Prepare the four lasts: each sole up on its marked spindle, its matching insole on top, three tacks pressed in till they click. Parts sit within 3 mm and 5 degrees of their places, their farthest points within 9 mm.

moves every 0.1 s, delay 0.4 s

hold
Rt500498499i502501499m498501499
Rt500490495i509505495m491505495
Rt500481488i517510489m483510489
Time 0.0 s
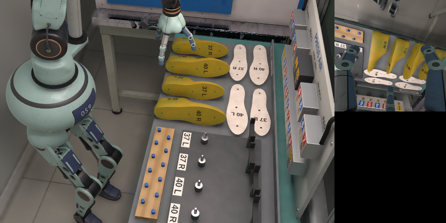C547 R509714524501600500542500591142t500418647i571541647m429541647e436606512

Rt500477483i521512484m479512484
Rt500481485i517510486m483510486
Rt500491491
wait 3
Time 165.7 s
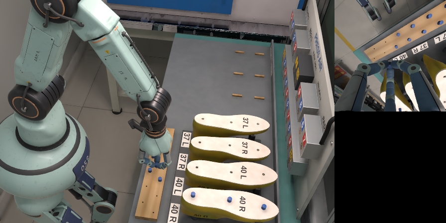C547 R498739419501600499594500535007t500488646i509505646m490506646e446609437

R552501495
R552501495
R552500495
R552500495
R552501496
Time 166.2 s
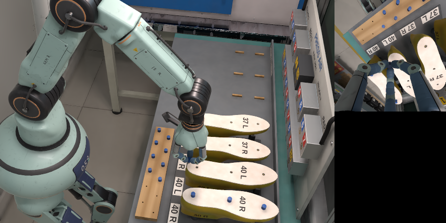C547 R524731416500600499594500535007t500488646i509505646m490506646e459615435

R552501496
R551500495
R549500495
R545502496
R530508497
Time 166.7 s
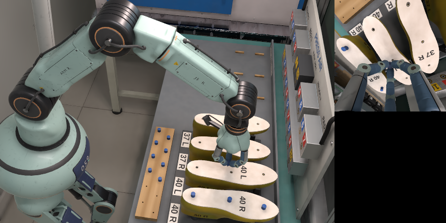C547 R553731414500600499594501535007t500488646i509505646m490506646e477631432

R516512498
R506508499
hold
hold
hold
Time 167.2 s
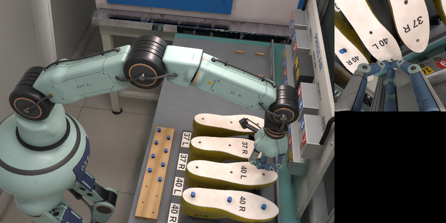C547 R576733411499600499594501535007t500488646i509505646m490506646e493653430

hold
R500502500501500499500
R500505500
R500506500
R500507500
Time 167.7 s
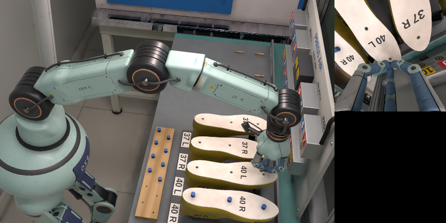C547 R578735411500600499594500535007t500488646i509505646m490506646e494656430

R500507500
R500507500
R500504500
hold
hold
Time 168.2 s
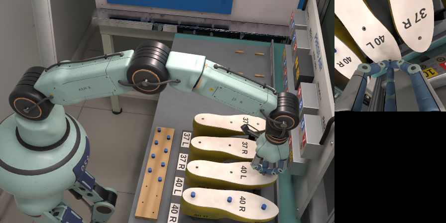C547 R578738411501600500594499535007t500488646i509505646m490506646e494656429

R500504500
R500507500499500501500
R500508500
R500506500
R500505500
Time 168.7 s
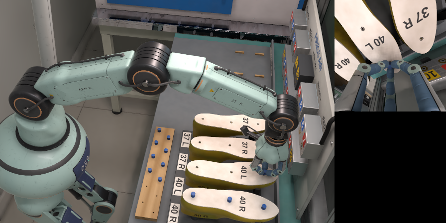C547 R578739411501600500594499535007t500488646i509505646m490506646e495656429

hold
hold
R500502500t500507496i491495495m509494495
R500500500t500501500i499500500m501500500
R500500500t500498500i502501500m498501500
Rt500496500i503502500m497502500
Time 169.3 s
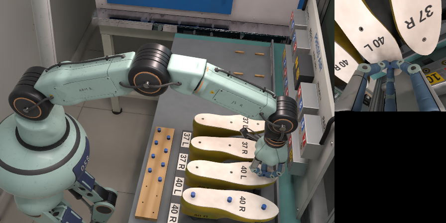C547 R577741411501600499594500535006t500488646i509505646m490506646e495658430

hold
hold
Ri503501500
R500498500t500499500i503501500m499500500
R500491500i503501500
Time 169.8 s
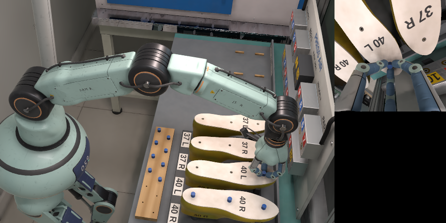C547 R577741411500600499594500535013t500485646i511507646m487508646e495658430

R497484500501500500500
R485484503m499501500
R471489505
R459494507
R452498508
R450499509
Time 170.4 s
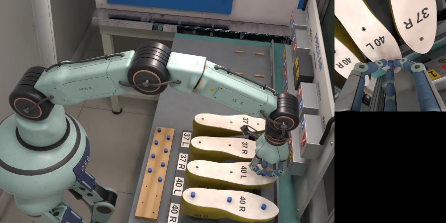C547 R577738411500600500594500535018t500483646i515508646m486508646e494656430

R449500509
R448500509
R448500509
R449500509
R450500508
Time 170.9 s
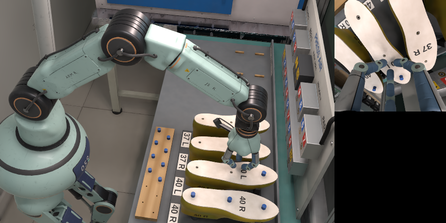C547 R556735415501600500594499535019t500483646i515509646m485509646e480633432

R449501508
R450503509
R453512509
R458522508
R468534506
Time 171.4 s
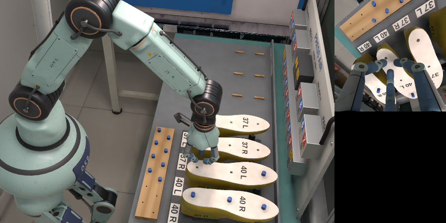C547 R527735420501600500594499535019t500483646i515509646m485509646e462617436

R479543503
R487547502
R491546502
R494539501
R497531501
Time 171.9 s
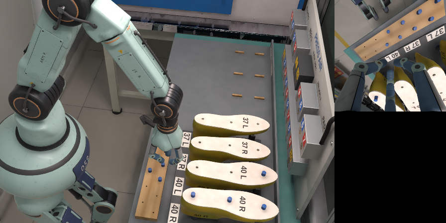C547 R504745425501600500594499535019t500483646i515508646m485509646e454612438

R499522500
R500515500
R500508500
R500503500
hold
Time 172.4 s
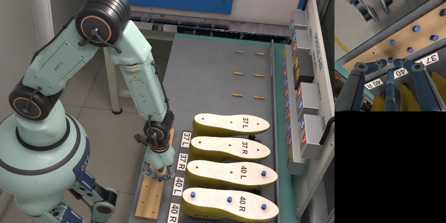C547 R499767426500600500594500535019t500483646i515508646m485509646e470624433

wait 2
Rt500504500i496498500m503498500
hold
Ri496498500m503498500
Rt500504500i496498500m503498500
Ri496498500m503498500
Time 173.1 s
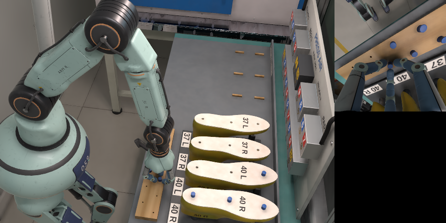C547 R499772425500600500594500535019t500483646i515508646m485509646e473627433

Rt500499500i499500500m500499500
Rt500502498i495497497m505497497
Rt500506497i492495495m508495495
hold
Ri493496496m507497497
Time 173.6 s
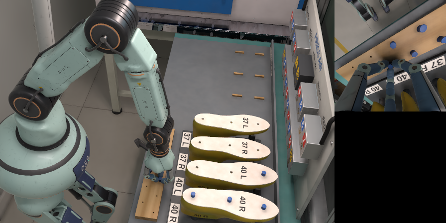C547 R499772426500600500594499535010t500488647i511506647m488507647e473627433

Rm507497496
hold
hold
R500490500t500508496i488493493m512494494
R501479500t500513493i483490489m517491490
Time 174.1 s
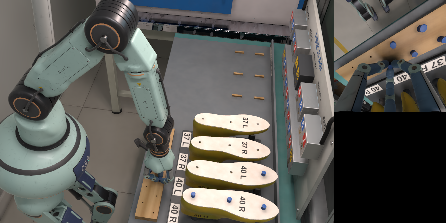C547 R499772426500600500594499535008t500488646i510506646m489506646e473627433

R502469499
R504462499t500513493
R507454498i483491489m517490489
R510450498
R516451497
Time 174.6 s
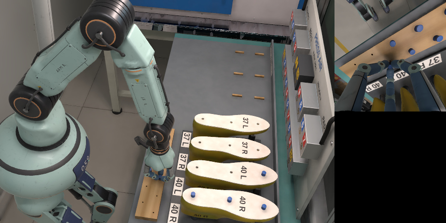C547 R500767425501600500594499535007t500489646i510505646m489506646e470624433

R523455495
R535466492
R545479490
R552491489
R553498489
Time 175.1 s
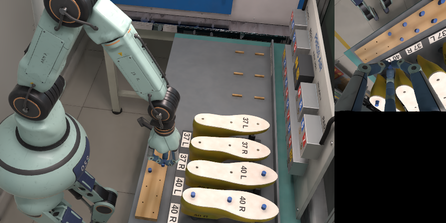C547 R504742424501600500594499535007t500489646i509505646m489506645e452612438

R552501489
R552501488
R550501489
R545502490
R530508494499500499500
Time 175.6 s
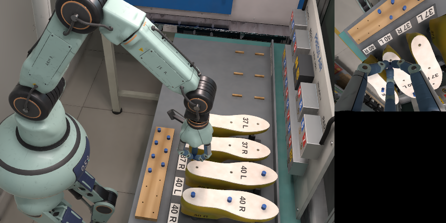C547 R528731419500600500594500535007t500489646i509505646m489506645e461617436

R515513497499500498500
R506509499
R501503500
R500501500
hold
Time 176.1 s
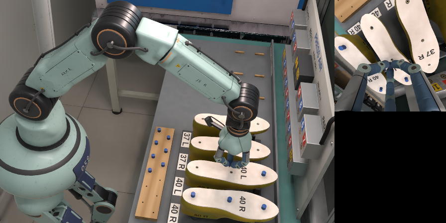C547 R552733413499600500594501535007t500489646i509505646m489506645e477631432

hold
hold
R500502500
R500505501
R499506501500500501500
R499506500
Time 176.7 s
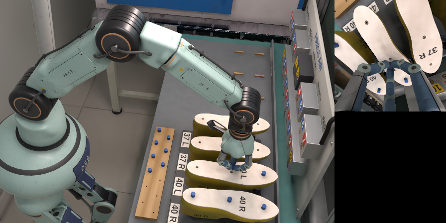C547 R554735413501600500594499535007t500489646i509505646m489506645e479632432

R500507500
R500507500
R500504500
hold
hold
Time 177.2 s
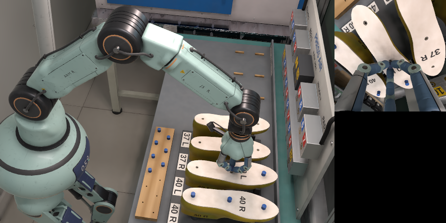C547 R553738413500600499594500535007t500489646i509505646m489506645e480633432

R500504500
R500507500500499499500
R500508500
R500506500500500500500
hold
hold
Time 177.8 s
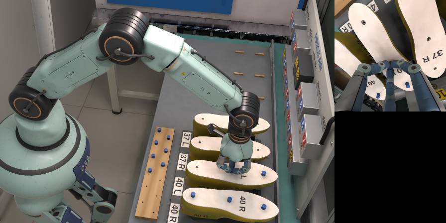C547 R553740413500600500594500535007t500489646i509505646m489506645e480634431

R500502500t500510495i488493493m513493493
R500500500t500503498i496497498m504498498
Rt500499500i501500500m499500500
Rt500497500i502501500m497501500
Rt500497500i502502500m498502500
hold
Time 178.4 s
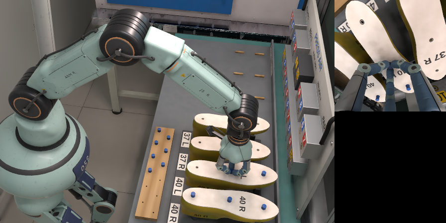C547 R553742413501600499593499536007t500489645i509505646m489506646e481635431

Rm499501500
R500498500t500499500i503501500
R499490500t500498500i503501500
R496482501t500498501m499500501
R484484505
R469491511i501501501
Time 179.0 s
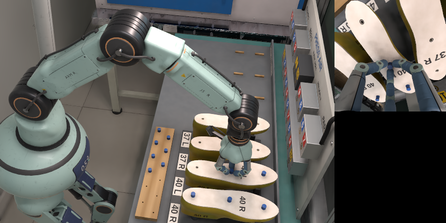C547 R553742413501600500593499536014t500485646i512507646m486508646e481635431

R457495515
R451498517500501501500
R449500517
R448500517
R449500517m500501500
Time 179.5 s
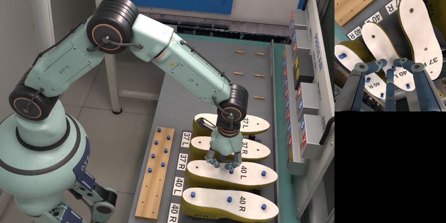C547 R544736417501600499593499536019t500483647i515509647m485508647e474627433

R448502518
R450509517
R455518515
R463531512
R471541509
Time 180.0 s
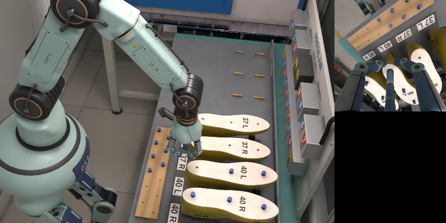C547 R516736426501600499594499535019t500483647i516509647m485509647e456614439

R478546507
R482547505
R488542503
R495534502
R498525501
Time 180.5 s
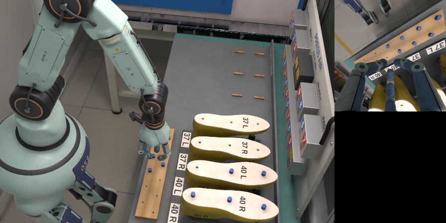C547 R495751433500600499594500535019t500483647i516509647m485509647e453611440

R500516500
R500508500
R500503500
hold
hold
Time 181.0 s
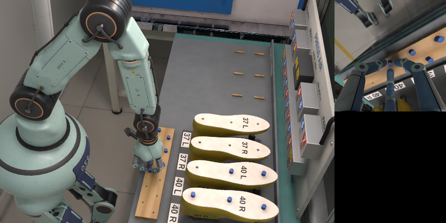C547 R491770435500600500594500535019t500483647i516509647m485509647e470623438

hold
Rt500505500i495497500m504497500
hold
Rt500505500i495497500m505497500
Rt500505500i494497500m505497500
Rt500501500i497499499m502499499
Rt500504497i494496496m506496496
Rt500507496i491494494m509494494
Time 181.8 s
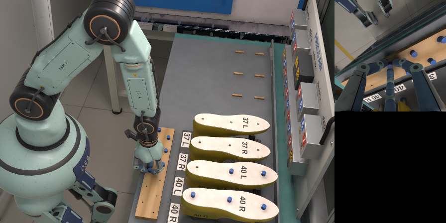C547 R491772435500600500594500535013t500486647i513507647m487508647e472625438

hold
Ri491496495m508496495
hold
Rt500506497
hold
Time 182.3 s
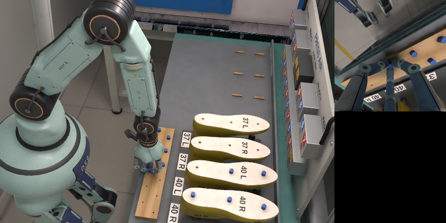C547 R491772435500600500594500535009t500488647i511506647m489506647e472625438

hold
R500491500t500510495i487493492m513492493
R501481500t500514493i482490488m518489489
R503472499t500514492m518489488
R507465498i482490488
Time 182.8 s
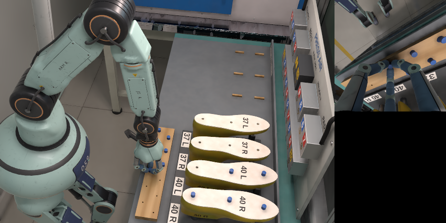C547 R491772435500600500594500535008t500488646i510506647m489506646e472625438

R511459496
R514455495
R517454494
R520455493
R527463489
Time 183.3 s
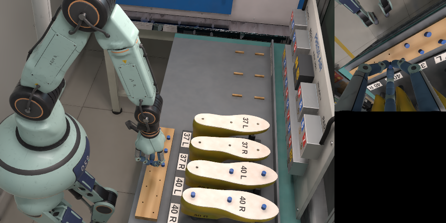C547 R493758434501600500594500535007t500489646i510505646m490506646e461617439

R535473484
R541484480
R544494479
R542500480
R537502482
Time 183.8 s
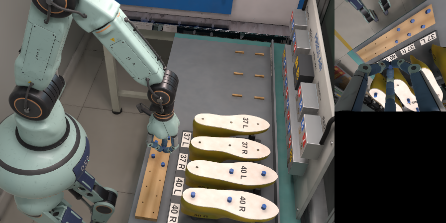C547 R504735429500600500594500535007t500489646i510505646m490506646e446609441

R525508488500499499500
R513513495500499498500
R505509498
hold
hold
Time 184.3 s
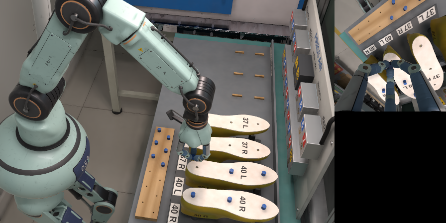C547 R526732419500600500594500535007t500489646i510505646m490506646e459615436

hold
hold
R500503501
R500505501499500501500i481491488
R500506500
R500506500
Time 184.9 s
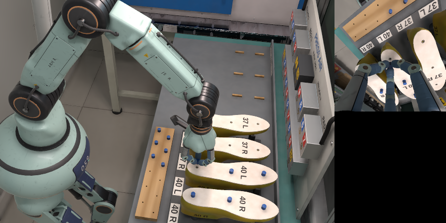C547 R528735418501600500593499536007t500489646i510505646m490506646e462618435

R499507500
R500507500
R500505500
hold
hold
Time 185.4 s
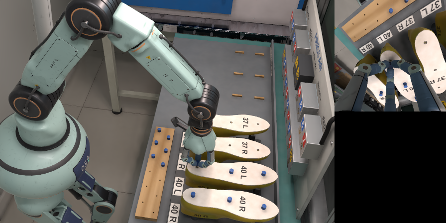C547 R528738418500600499593500536007t500489646i510506646m490506646e464619435

hold
R500503500501501500500
R500506500
R500507500
R500506500
R500504500
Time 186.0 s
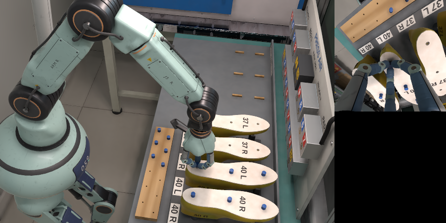C547 R528740418500600499593500536007t500489646i510506646m490506646e465620435

hold
hold
R500501500t500507497i490495495m509495495
R500500500t500501500i499500500m501500500
R500500500t500498500i502501500m498501500
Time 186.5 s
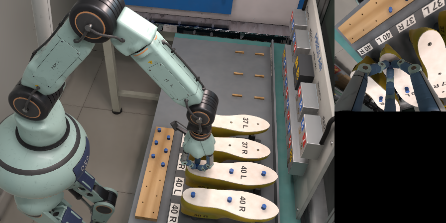C547 R528742418501600500594499535006t500489646i509506646m490506646e466621434

Rt500496500i503502500m497502500
Ri503502499
hold
Rt500498500i502501500
R500498500m499500500
R500491500500499499500t500498500i502501500
R498484502m499501500
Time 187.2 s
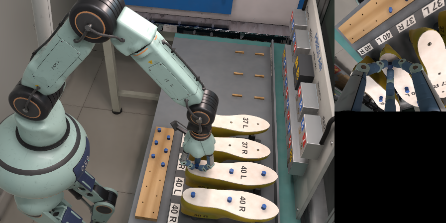C547 R528742418500600500594500535014t500485646i512507646m487508646e466620434

R488484510i501500500
R479490519
R470495528
R465501532
R465511531
